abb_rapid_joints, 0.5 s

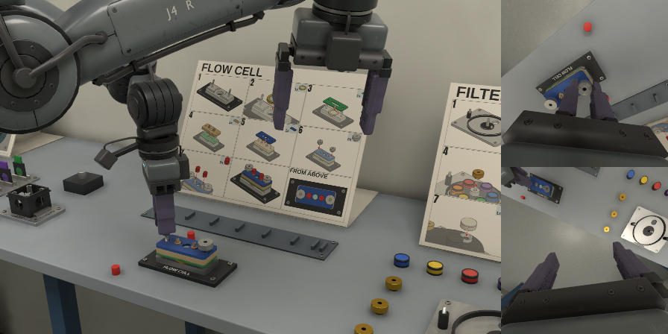R joints 1 1 -15 111 33 -115 88, 398 -149 321, -6 21 -98, 97 -22 -10, 94. L joints -9 24 -39 91 -30 -65 71, 240 146 75, 0 0 -100, 0 100 0, 24. Torso joints 773. Base. Camera 124 -771 521, 26 90 -36, 96 -29 -3
T_ROB_R: MoveAbsJ [0.7,0.6,-15.3,110.8,32.8,-114.9,88.5], vmax, fine, tool0;
T_ROB_R: g_MoveTo 94.0;
T_ROB_L: MoveAbsJ [-9.2,23.8,-38.8,90.8,-29.8,-65.2,70.6], vmax, fine, tool0;
T_ROB_L: g_MoveTo 24.1;
Set_torso [772.7];
Set_base [0.0,0.0,0.0];

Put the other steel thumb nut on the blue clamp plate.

T_ROB_L: MoveAbsJ [-8.6,23.6,-39.5,89.6,-29.1,-64.4,70.1], vmax, fine, tool0;
T_ROB_L: g_MoveTo 19.5;
